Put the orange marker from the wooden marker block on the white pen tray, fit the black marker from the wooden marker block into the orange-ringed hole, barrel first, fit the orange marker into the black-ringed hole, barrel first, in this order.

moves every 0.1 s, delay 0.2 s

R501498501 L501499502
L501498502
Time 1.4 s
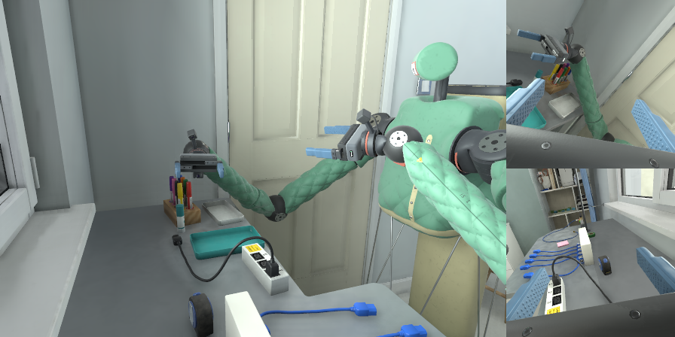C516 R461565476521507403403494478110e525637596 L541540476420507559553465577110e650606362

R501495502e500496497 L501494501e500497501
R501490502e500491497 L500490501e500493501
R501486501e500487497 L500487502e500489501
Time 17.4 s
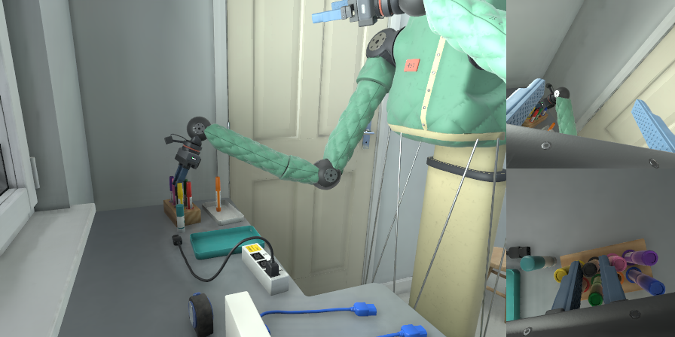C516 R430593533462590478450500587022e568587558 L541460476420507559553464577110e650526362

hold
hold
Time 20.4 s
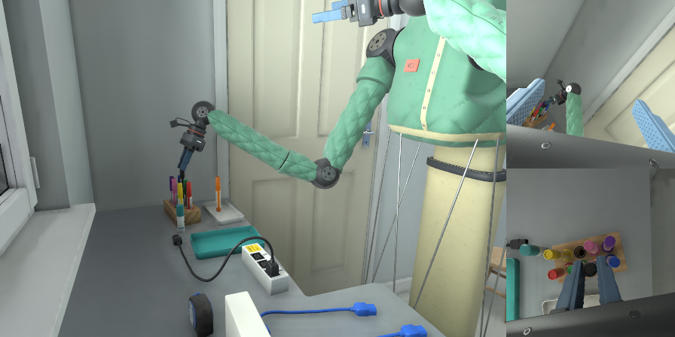C516 R433582544463590478450500586016e568586555 L541460475420507559553464577110e650526362

hold
R500499502
R500500502
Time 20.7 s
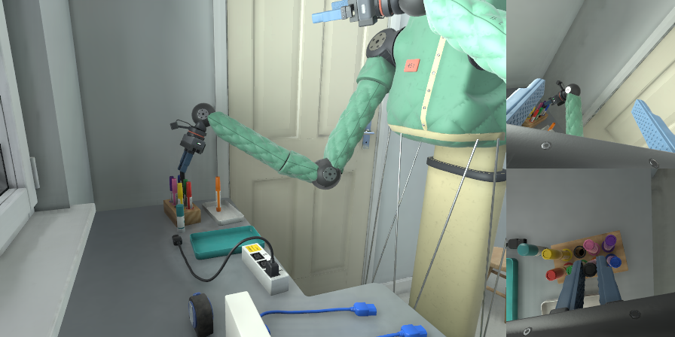C516 R433582544462590478450500586016e568586555 L541460475420507559553464577110e649526362

R501502501
R501504501
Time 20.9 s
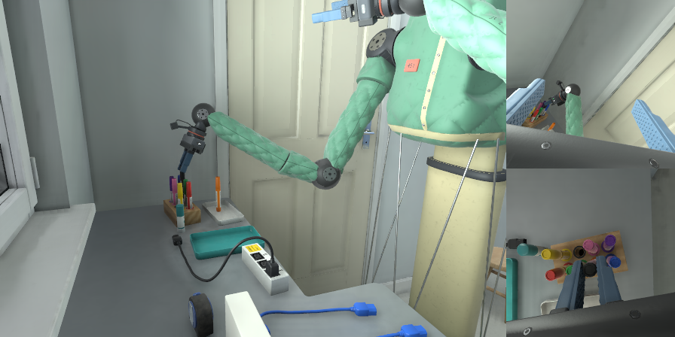C516 R433582544462590478450500587016e568586555 L541460475420507559553464577110e649526362

R501505501
R501504501
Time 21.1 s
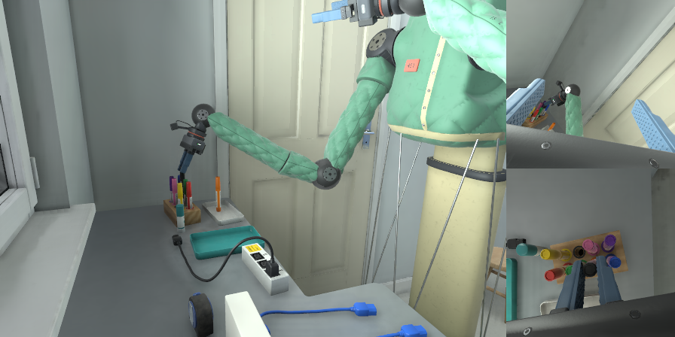C516 R433583544462590478450500587016e568586555 L541460475420507559553464577110e649526362

R501505501
R501505502
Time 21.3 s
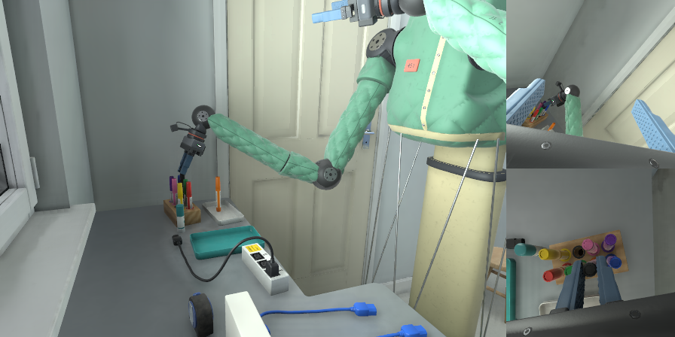C516 R433584544462590478450500587016e568586555 L541460475420507559553464577110e649526362

R501505502
R500504501
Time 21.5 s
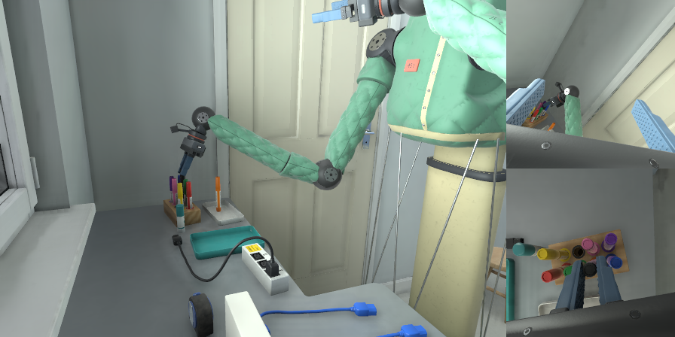C516 R433586544462590478450500587016e569587555 L541460475420507559553464577110e649526362

R500504501
R501504501
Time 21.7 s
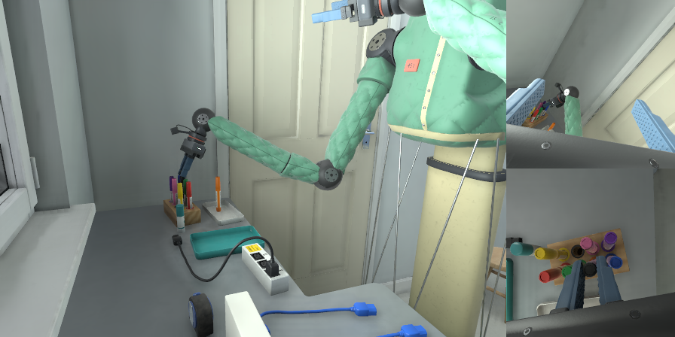C516 R433587544462590478450500586016e569587555 L541460475420507559553464577110e649526362

R501505501
R501504501
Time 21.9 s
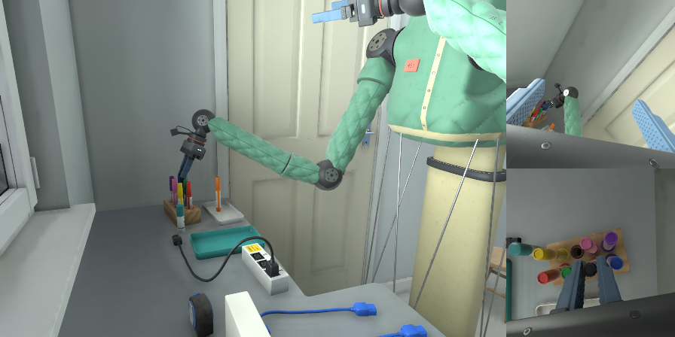C516 R433588544462590478450500586016e570587555 L541460475420507559553464577110e649526362

R501504502
R500504502
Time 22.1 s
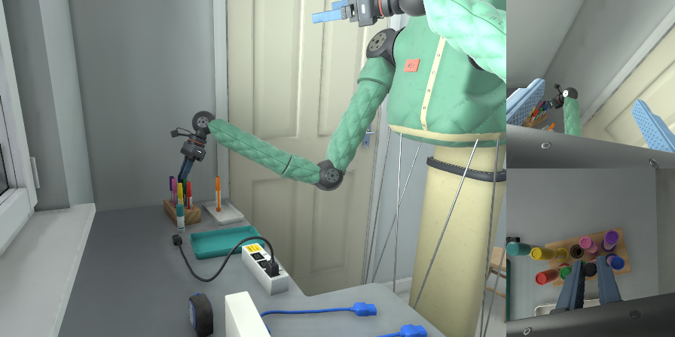C516 R433589544462590478450500586016e570588555 L541460475420507559553464577110e649526362

R500504501e498500504
R500504501
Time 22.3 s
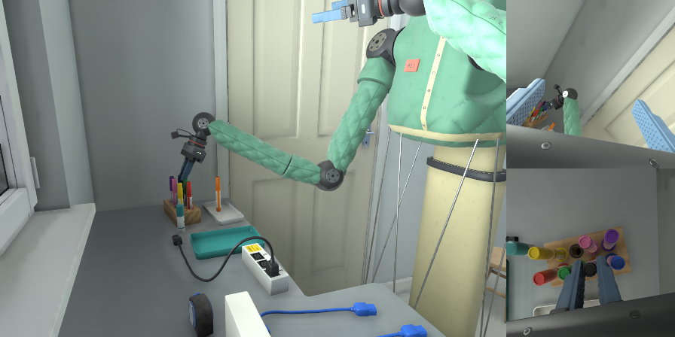C516 R433591544462590478450500586016e571588556 L541460475420507559553464577110e649526362

R501505501
R501503501500500500510
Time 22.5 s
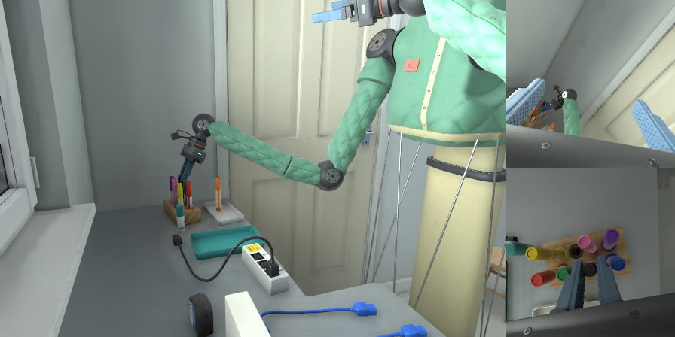C516 R433592544462590478450500587016e571588557 L541460475420507559553464577110e649526362

R501501501500500500505
hold
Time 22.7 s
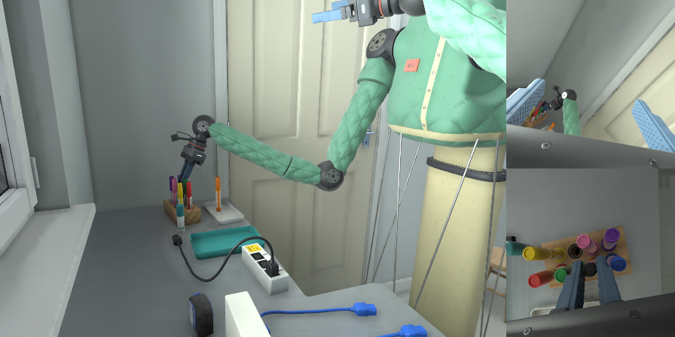C516 R433593544462590478450500587016e571589557 L541460476420507559553464577110e649526362

hold
hold
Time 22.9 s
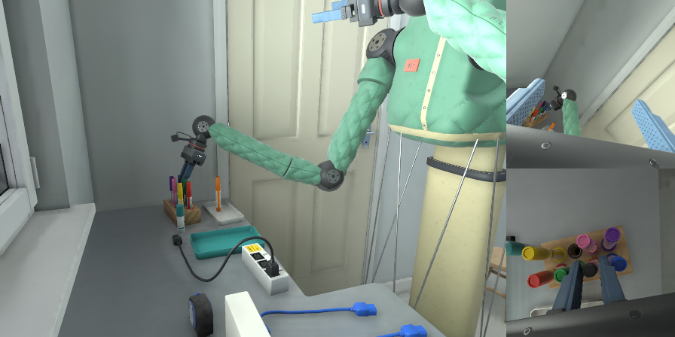C516 R433593544462590478450500587021e571589557 L541460475420507559553464577110e650526362

hold
R501493501
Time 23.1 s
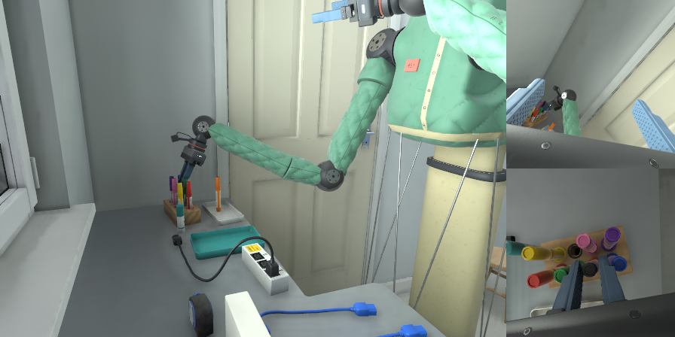C516 R433593544462590478450500587021e571589557 L541460475420507559553464577110e649526362

R501486501
R500477501
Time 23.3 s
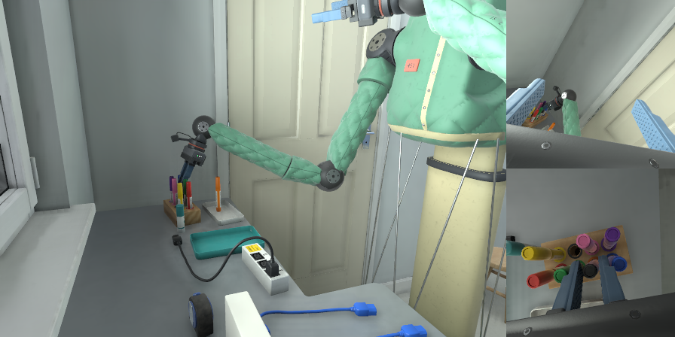C516 R433593544463590478450500587021e571589557 L541460475420507559553464577110e649526362

R502471502
R513470504e496497498
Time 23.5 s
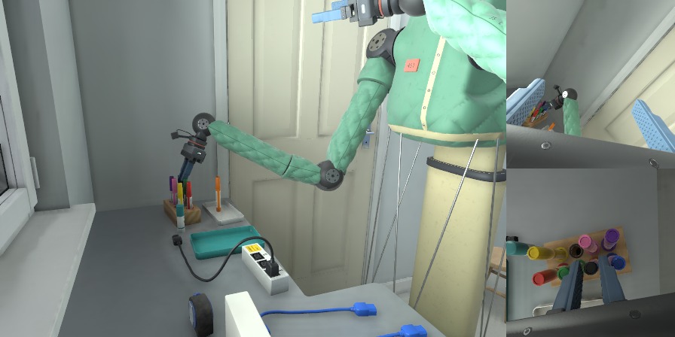C516 R433590544462590478450500586021e571588556 L541460475420507559553464577110e649526362

R526476507500500499511e507503500
R539486510501500499500e519510500
